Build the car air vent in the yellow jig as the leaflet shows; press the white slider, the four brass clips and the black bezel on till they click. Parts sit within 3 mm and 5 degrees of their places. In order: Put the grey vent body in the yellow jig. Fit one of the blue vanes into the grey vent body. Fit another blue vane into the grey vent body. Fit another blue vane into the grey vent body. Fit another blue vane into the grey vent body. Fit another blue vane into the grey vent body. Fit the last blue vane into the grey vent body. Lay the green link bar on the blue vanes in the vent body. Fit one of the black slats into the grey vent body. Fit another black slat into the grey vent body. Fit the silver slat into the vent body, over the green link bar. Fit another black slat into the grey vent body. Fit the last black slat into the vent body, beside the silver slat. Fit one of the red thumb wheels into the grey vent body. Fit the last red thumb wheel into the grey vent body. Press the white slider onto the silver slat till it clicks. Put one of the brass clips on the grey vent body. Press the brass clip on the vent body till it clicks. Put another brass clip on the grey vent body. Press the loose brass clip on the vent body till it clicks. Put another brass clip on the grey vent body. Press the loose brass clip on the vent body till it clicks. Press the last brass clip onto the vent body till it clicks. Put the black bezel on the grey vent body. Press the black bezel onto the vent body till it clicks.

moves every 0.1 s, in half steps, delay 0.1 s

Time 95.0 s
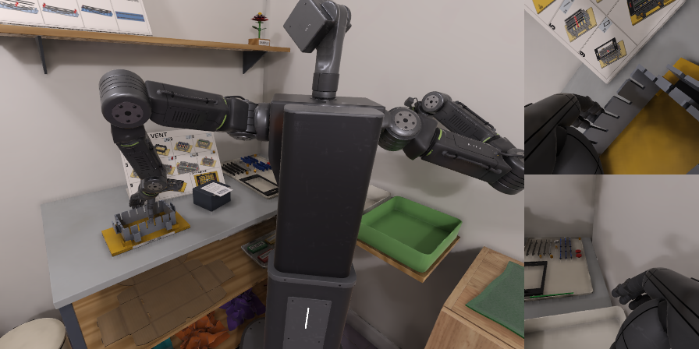C524 R612565487448585494492502600080t513490603i518589604m503590605r489590602l476588586e664563406 L401631447487599490565501424081t507519598i515401598m502401600r489401597l477408583e426525393

L506514506
L506514506
L504516507t507471507m500509502r501504502
L500500503500500500500
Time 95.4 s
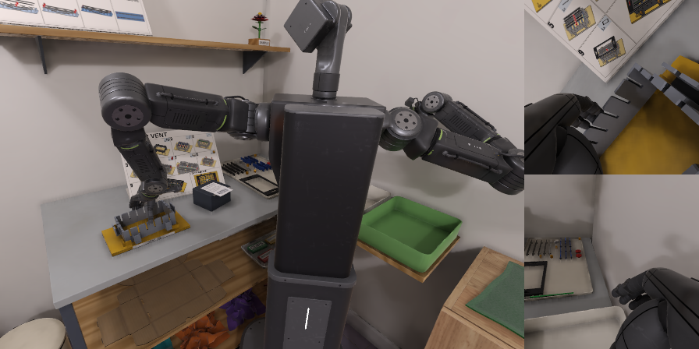C524 R613565487448585494492502600080t513490603i518589604m503590605r489590602l476588586e664563406 L401632447486599490565501424081t506518598i514400597m502400599r489401597l477408583e426526393

L501498504t507470507i503518507m502509502
hold
hold
hold
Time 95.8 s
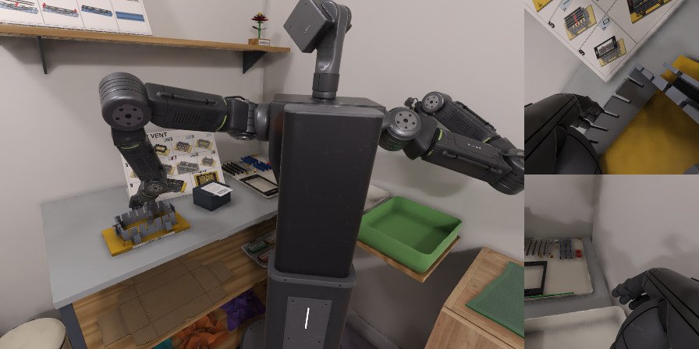C524 R612565487448585494492502600080t513490603i518589604m503590605r489590602l476588586e664563406 L401631447487599490565501424081t507518598i515400598m503400599r489401597l477408583e427525393

hold
L507494507497502500500
L508486509t505471507i501517506m500509502
L508486509496502504500
L508492509494502508500t504472507
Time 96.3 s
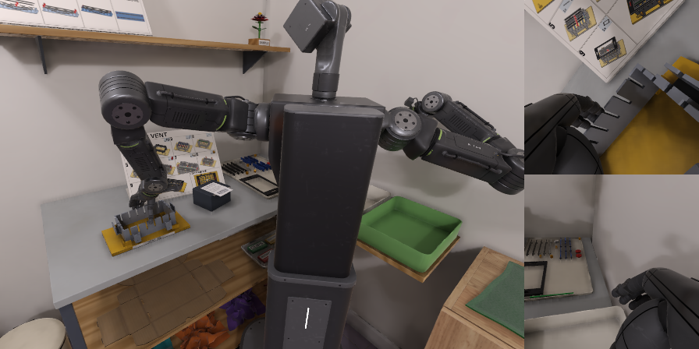C524 R612565487448585494492502600080t513490603i518589604m503590605r489590602l476588586e664563406 L401630447487599490565501424081t508518598i515400598m503400599r489401597l477408583e427524393

L507498507493502510500
L507504507491500508500
L506504506494500506500t503473507i501516506
L506504506
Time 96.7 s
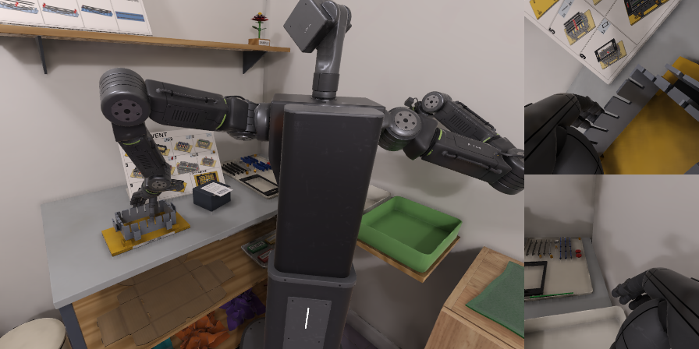C524 R612565487448585494492502600080t513490603i518589604m503590605r489590602l476588586e664563406 L402629447482597486565501424081t508518598i515400598m502400599r489401597l477408583e426524395

hold
hold
hold
L506506506
L506508506
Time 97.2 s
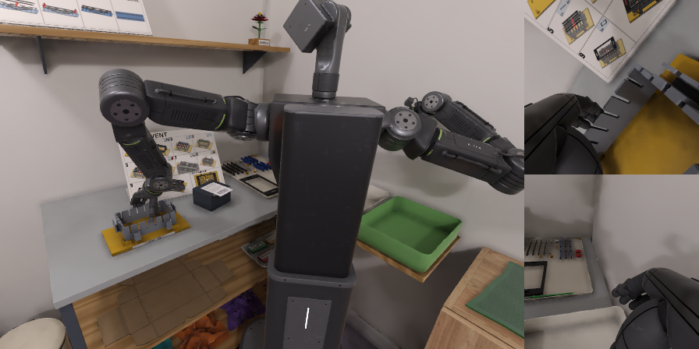C524 R612565487448585494492502600080t513490603i518589604m503590605r489590602l476588586e664563406 L402630447481597485565501424081t506518598i514400598m502400599r489401597l477408583e425524396

L506512506
L506514506
L506514506
L507514507
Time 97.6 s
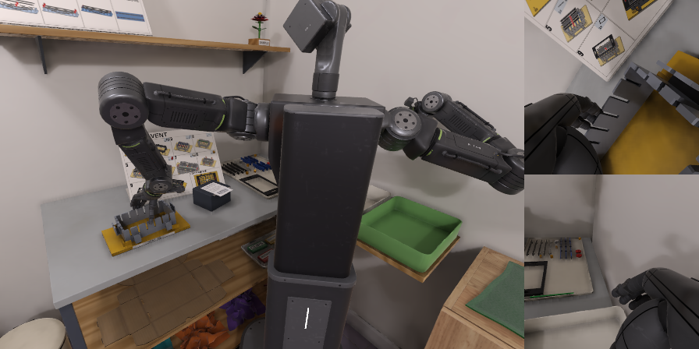C524 R612565487448585494492502600080t513490603i518589604m503590605r489590602l476588586e664563406 L402631447481597485565501424081t505518598i513400597m502400599r489402598l477408583e424525396

L507514507
L507518507t508473507i504517506
hold
L500498503500500500500
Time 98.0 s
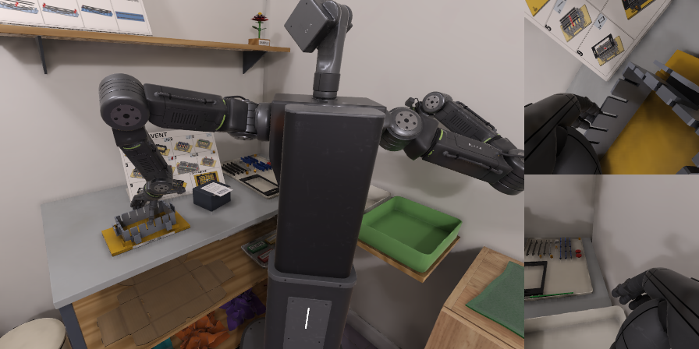C524 R613565487448585494492502600080t513490603i518589604m503590605r489590602l476588586e664563406 L402632447480597485565502424081t503518598i513399597m501400599r488401597l477408583e424527396

hold
L498500504
hold
hold
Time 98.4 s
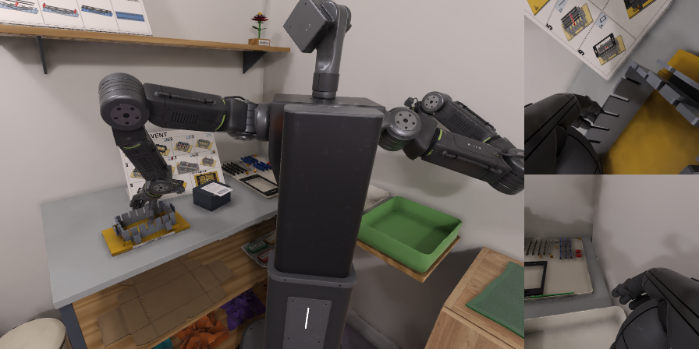C524 R612565487448585494492502600080t513490603i518589604m503590605r489590602l476588586e664563406 L401631447480597485566502425081t506518598i515400597m503400599r490402598l477408583e425526395

L503502506t505473507i501516506
L503498506t505466507i501520507m500510502r500504502
L504490507499500501500
L504486507497500503500
L506488506493502507500i501519507r500504502
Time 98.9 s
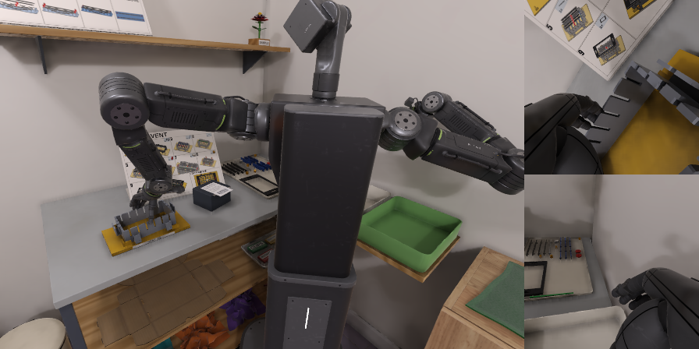C524 R612565487448585494492502600080t513490603i518589604m503590605r489590602l476588586e664563406 L401631447480597485566502425081t506518598i515400598m503400599r490402598l477408583e425525395

L506494506493502510500t504467507
L506500506493500510500t503469507i500518506
L506504506496500507500
L504504504t503472507i501517506m500509502r501504501
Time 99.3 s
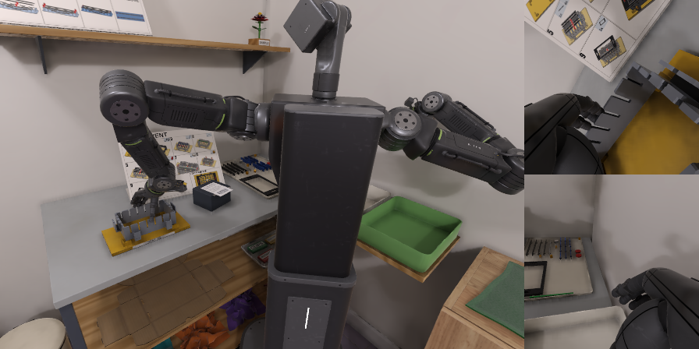C524 R612565488448585494492502600080t513490603i518589604m503590605r489590602l476588586e664563406 L402629447476595481565502424081t507518598i515400598m503400599r490403599l477408583e424525397

Lt503473507i501516506
Lt504474507i501515506m500508502
Lr501501500
Lt504475507r501500500
Lt504476507
L503504503t504477507i502514506r501500500
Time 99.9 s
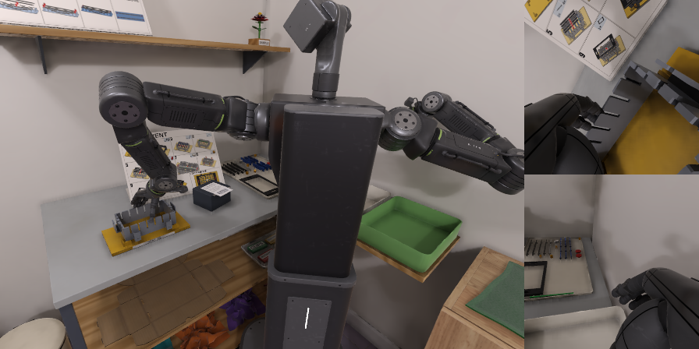C524 R612565488448585494492502600080t513490603i518589604m503590605r489590602l476588586e664563406 L402630447474595480565502424081t505518598i515400598m503400599r490404598l477408583e423525398

L503508503m500508502
L504512504t504478506
L504512504t504479506i502514505
L506512506t505480506i502513505m500507502
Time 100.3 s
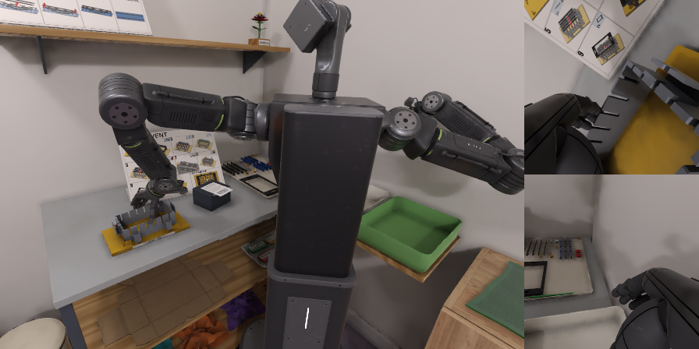C524 R612565487448585494492502600080t513490603i518589604m503590605r489590602l476588586e664563406 L402631447474595480566502425081t504518598i514399597m502400599r490403598l477408583e423526398

L506512506t505481506m501507502r499502501
L506516506t506477507i503514506m501508502r499503501
L506518506t507474507i503516506m501509502
L500500503500500500500t508473508i502517507r501503501
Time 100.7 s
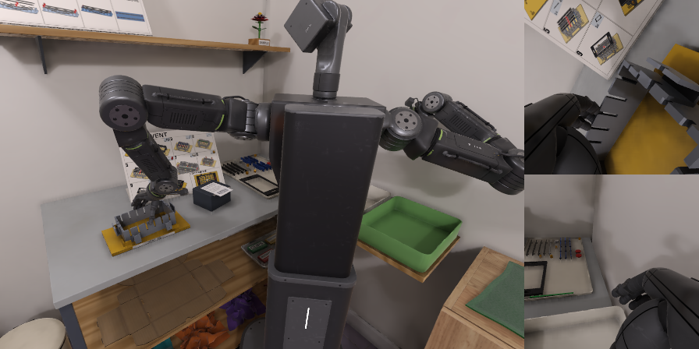C524 R613565487448585494492502600080t513490603i518589604m503590605r489590602l476588586e664563406 L402632447474595481566503425081t502518598i514399597m502399599r489403598l477408583e422527398

L500498503t510474508i502517507r500503501
Lr500502501
hold
hold
hold
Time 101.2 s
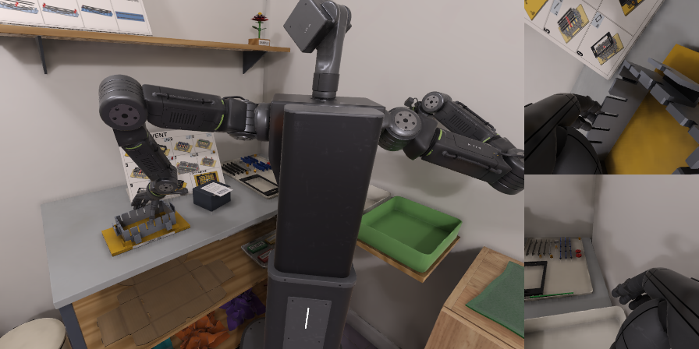C524 R612565487448585494492502600080t513490603i518589604m503590605r489590602l476588586e664563406 L402631447474595480566502424081t503518598i516400598m503400599r490404599l477408583e423527398

L504500504500502500500
L504494504499502501500t507475507i500516506r500502501
L506488506t506476507i500515506m500508502
L506488506494500506500
L507490504493500510500t504478507r501501501
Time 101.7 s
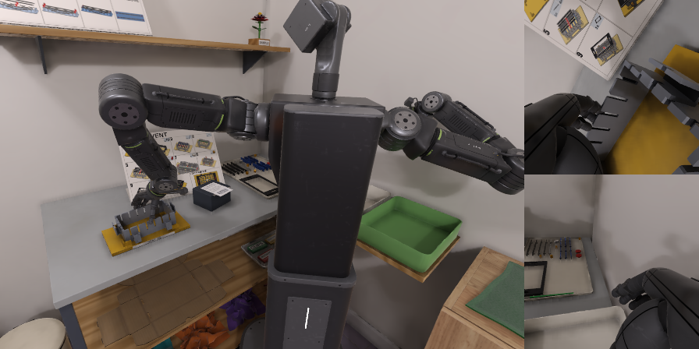C524 R612565488448585494492502600080t513490603i518589604m503590605r489590602l476588586e664563406 L402631447474594480565502424081t504518598i516400598m503400599r490405599l477408583e423526398

L507498504493500510500
L504502504494500508500t503479506i499514505r501502501
L504504504t503480506i499513505m501507502r500503501
Lt501480506
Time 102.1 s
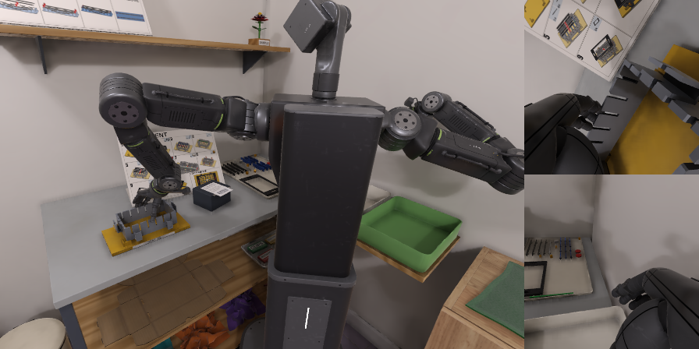C524 R612565488448585494492502600080t513490603i518589604m503590605r489590602l476588586e664563406 L403630448469592476565502424081t506518599i517399598m503400599r491405599l477408583e422526400

Lt501480506
hold
Lt501480506r501500500
hold
L500502500
L500506500t501481505i500513505
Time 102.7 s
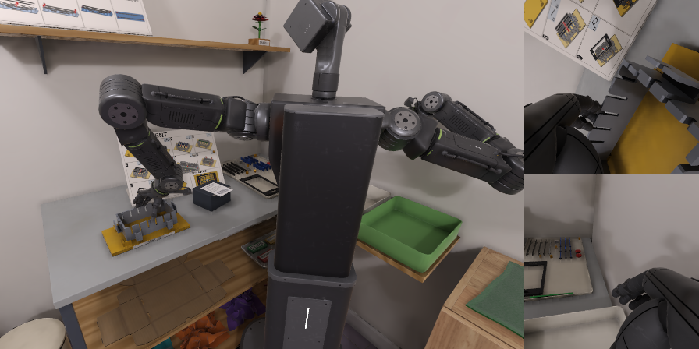C524 R612565488448585494492502600080t513490603i518589604m503590605r489590602l476588586e664563406 L403630448468592476565502424081t504518598i517399597m503400599r491405599l477408583e421527401

L500510500499500501500
L503512500
L503512500t501481506
L503512503t502480506i501514506m501508502r498502501
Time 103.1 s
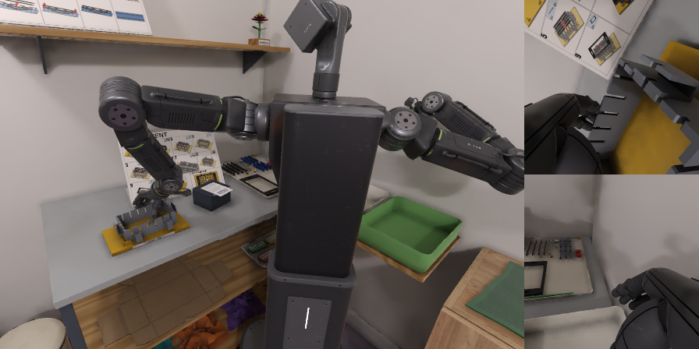C524 R612565488448585494492502600080t513490603i518589604m503590605r489590602l476588586e664563406 L403632448468591475565502424081t503518598i516399597m503399599r491405599l477408583e420528401

L503514503t502479506i501515506
L501518501r499502501
L499500501500500500500
L499498501499500499500t511478508m501508502r500503501
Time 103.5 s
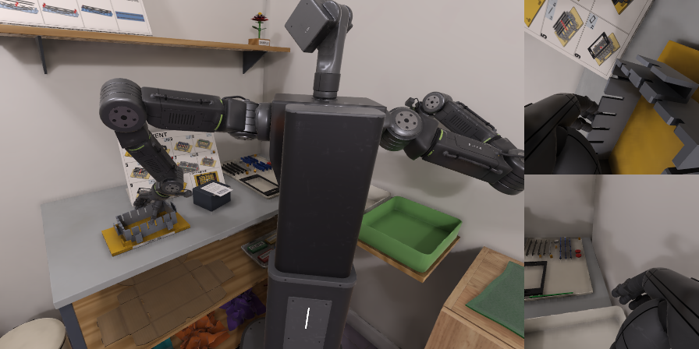C524 R613566487448585494492502600080t513490603i518589604m503590605r489590602l476588586e664563406 L403632448467591476565503424081t500517598i514399597m502399599r490406600l477408583e420529402

hold
hold
Lt507477507r500501500
hold
